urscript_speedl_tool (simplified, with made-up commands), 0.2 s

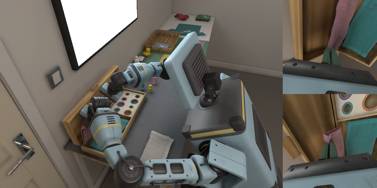R -226 729 803, -50 85 18, 79 53 -30, 4. L -293 727 627, -50 84 19, 79 54 -29, 4. Base. Camera 899, -1 64 77, 100 2 0

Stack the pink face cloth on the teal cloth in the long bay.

right: speedl(in_tool([-0.003, 0.017, 0.049, 0.00, 0.00, 0.00]), a=5)
right: rq_move(255)
left: speedl(in_tool([-0.002, 0.016, 0.046, 0.06, 0.00, 0.01]), a=5)
left: rq_move(255)
set_base([0.000, 0.000, 0.00])
